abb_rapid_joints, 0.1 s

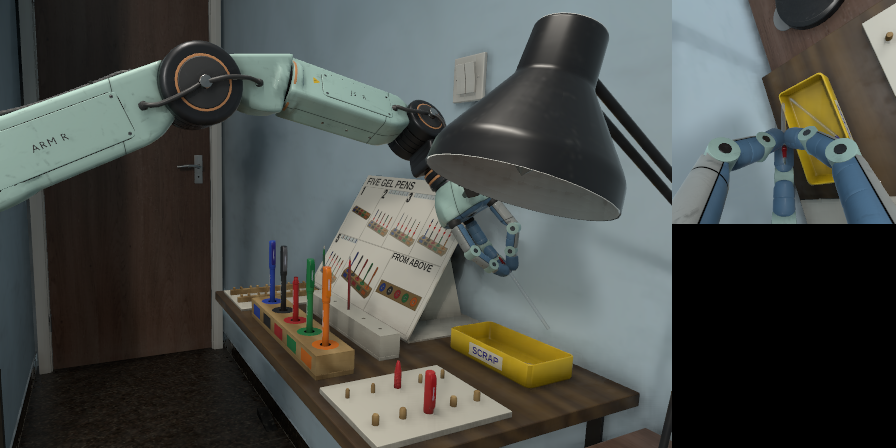R joints 11 46 46 -35 61 -108, 686 -264 155, 21 -57 -79, -28 74 -61, 1, tips 0 -8 146, 7 4 146, -8 5 146. Torso joints 155. Base. Camera 31 -698 309, 60 79 -13, 79 -61 2
MoveAbsJ [10.8,45.9,45.7,-34.5,60.9,-108.3], vmax, fine, tool0;
g_MoveTo 0.6;
Set_thumb [0.0,-7.8,146.2];
Set_index [7.3,3.9,146.5];
Set_middle [-7.7,4.5,146.2];
Set_torso [155.0];
Set_base [0.0,0.0,0.0];

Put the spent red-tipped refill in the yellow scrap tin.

MoveAbsJ [10.9,48.2,45.0,-37.7,58.3,-106.2], vmax, fine, tool0;
g_MoveTo 0.0;
Set_thumb [0.0,-2.8,144.1];
Set_index [-0.1,-0.1,142.4];
Set_middle [-1.0,0.2,142.2];
